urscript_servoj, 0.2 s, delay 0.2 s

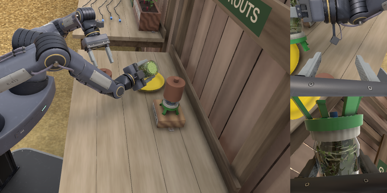R joints -41 79 -6 70 147 47 -120, 545 357 160, 43 90 0, -63 30 72, 70. L joints 102 84 126 132 107 -77 -7, 348 297 178, 56 -44 -70, -61 -79 0, 70. Torso joints 516. Camera 694 -566 764, -12 76 -63, 96 25 12
servoj([-0.7216, 1.3788, -0.0960, 1.2201, 2.5594, 0.8135, -2.1021]) # right
rq_move(93) # right
servoj([1.7759, 1.4590, 2.1964, 2.3074, 1.8762, -1.3459, -0.1223]) # left
rq_move(92) # left
set_torso([0.516])

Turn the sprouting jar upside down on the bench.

servoj([-0.8865, 1.5951, -0.2500, 0.8206, 2.6017, 0.6556, -2.4242]) # right
rq_move(115) # right
servoj([1.9573, 1.6120, 2.2089, 2.2758, 1.8862, -1.3999, -0.3309]) # left
rq_move(99) # left
